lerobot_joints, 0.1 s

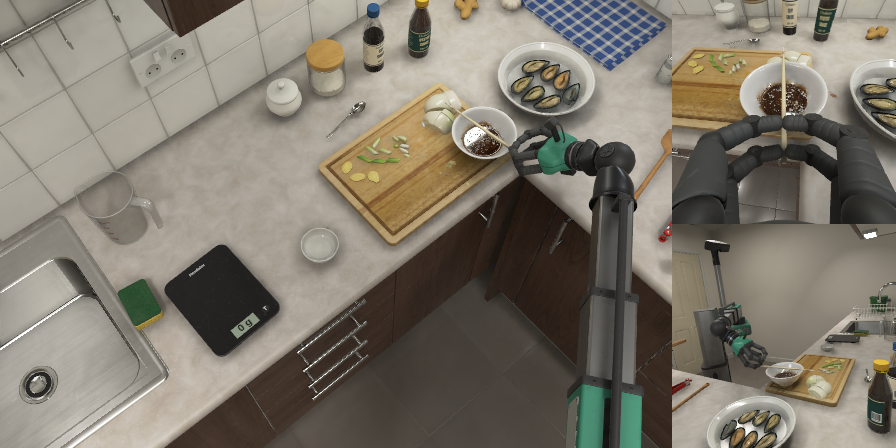R joints 97 139 174 49 -65 20, 115 -910 97, 63 -49 -60, -61 -79 0, 0, tips 18 -8 130, 18 6 129, -18 8 131, -18 -9 131. Torso joints 824. Camera 350 -1 1354, 10 -47 -87, -99 -12 -6
{"j1.pos": 96.6, "j2.pos": 139.4, "j3.pos": 174.1, "j4.pos": 49.1, "j5.pos": -65.4, "j6.pos": 19.8, "grip.pos": 0, "thumb_x.pos": 18.4, "thumb_y.pos": -7.6, "thumb_z.pos": 129.8, "index_x.pos": 18.4, "index_y.pos": 5.9, "index_z.pos": 129.4, "middle_x.pos": -18.4, "middle_y.pos": 8.2, "middle_z.pos": 130.9, "ring_x.pos": -18.4, "ring_y.pos": -9.2, "ring_z.pos": 130.7, "t1.pos": 823.7}

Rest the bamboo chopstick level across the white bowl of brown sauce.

{"j1.pos": 96.6, "j2.pos": 139.4, "j3.pos": 174.1, "j4.pos": 49.1, "j5.pos": -65.3, "j6.pos": 19.7, "grip.pos": 6, "thumb_x.pos": 18.4, "thumb_y.pos": -14.6, "thumb_z.pos": 130.8, "index_x.pos": 18.4, "index_y.pos": 12.9, "index_z.pos": 130.4, "middle_x.pos": -18.4, "middle_y.pos": 13.2, "middle_z.pos": 130.9, "ring_x.pos": -18.4, "ring_y.pos": -14.2, "ring_z.pos": 130.7, "t1.pos": 823.6}
